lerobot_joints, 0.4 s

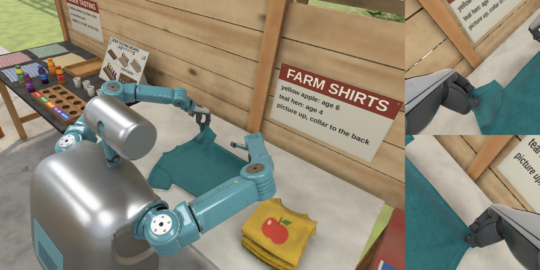R joints 119 24 -118 69 90 -50 42, 703 -161 47, -11 -1 -99, 99 13 -11, 0, tips 14 37 126, 21 49 125, 2 49 126. L joints 122 31 -109 80 82 -47 47, 703 139 121, 5 -13 -99, -98 18 -7, 0, tips 16 -43 122, 21 -56 125, 4 -53 123. Torso joints 166. Base. Camera -156 -577 906, 61 52 -60, 67 -74 4
{"right_j1.pos": 119.1, "right_j2.pos": 23.6, "right_j3.pos": -117.8, "right_j4.pos": 68.8, "right_j5.pos": 89.9, "right_j6.pos": -49.7, "right_j7.pos": 41.6, "right_grip.pos": 0, "right_thumb_x.pos": 13.9, "right_thumb_y.pos": 37.0, "right_thumb_z.pos": 125.6, "right_index_x.pos": 21.2, "right_index_y.pos": 49.5, "right_index_z.pos": 125.3, "right_middle_x.pos": 2.4, "right_middle_y.pos": 49.4, "right_middle_z.pos": 126.2, "left_j1.pos": 121.8, "left_j2.pos": 31.4, "left_j3.pos": -108.6, "left_j4.pos": 79.5, "left_j5.pos": 82.2, "left_j6.pos": -47.2, "left_j7.pos": 47.0, "left_grip.pos": 0, "left_thumb_x.pos": 15.6, "left_thumb_y.pos": -42.7, "left_thumb_z.pos": 122.0, "left_index_x.pos": 21.4, "left_index_y.pos": -56.1, "left_index_z.pos": 124.7, "left_middle_x.pos": 3.9, "left_middle_y.pos": -53.4, "left_middle_z.pos": 122.9, "t1.pos": 166.0, "forward.pos": 0.0, "left.pos": 0.0, "turn_left.pos": 0.0}

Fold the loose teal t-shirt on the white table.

{"right_j1.pos": 121.8, "right_j2.pos": 27.1, "right_j3.pos": -119.7, "right_j4.pos": 77.6, "right_j5.pos": 83.8, "right_j6.pos": -47.1, "right_j7.pos": 49.8, "right_grip.pos": 0, "right_thumb_x.pos": 17.6, "right_thumb_y.pos": 63.9, "right_thumb_z.pos": 114.6, "right_index_x.pos": 19.3, "right_index_y.pos": 34.2, "right_index_z.pos": 118.9, "right_middle_x.pos": 4.6, "right_middle_y.pos": 40.0, "right_middle_z.pos": 121.3, "left_j1.pos": 124.1, "left_j2.pos": 34.4, "left_j3.pos": -109.7, "left_j4.pos": 87.3, "left_j5.pos": 79.2, "left_j6.pos": -47.8, "left_j7.pos": 51.7, "left_grip.pos": 0, "left_thumb_x.pos": 16.9, "left_thumb_y.pos": -55.9, "left_thumb_z.pos": 116.5, "left_index_x.pos": 19.9, "left_index_y.pos": -44.6, "left_index_z.pos": 120.4, "left_middle_x.pos": 4.1, "left_middle_y.pos": -51.4, "left_middle_z.pos": 122.0, "t1.pos": 166.9, "forward.pos": -0.2, "left.pos": 0.0, "turn_left.pos": 0.0}
